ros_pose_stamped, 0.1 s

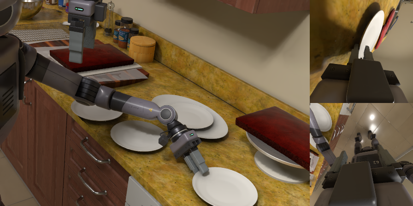R 339 35 424, 0 0 -100, 0 -100 0, 94. L 694 216 24, 65 -54 -53, 41 -34 85, 20. Camera 569 -841 766, -4 89 -45, 98 12 14
right_pose: {position: {x: 0.3392, y: 0.0348, z: 0.4238}, orientation: {x: -1.000, y: -0.001, z: 0.000, w: 0.001}}
right_gripper: {position: 0.0940}
left_pose: {position: {x: 0.6941, y: 0.2165, z: 0.0237}, orientation: {x: 0.791, y: 0.371, z: 0.205, w: 0.440}}
left_gripper: {position: 0.0198}

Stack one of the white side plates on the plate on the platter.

right_pose: {position: {x: 0.3396, y: 0.0347, z: 0.4236}, orientation: {x: -1.000, y: -0.001, z: 0.000, w: 0.001}}
left_pose: {position: {x: 0.6980, y: 0.2119, z: 0.0228}, orientation: {x: 0.791, y: 0.372, z: 0.205, w: 0.440}}
left_gripper: {position: 0.0200}
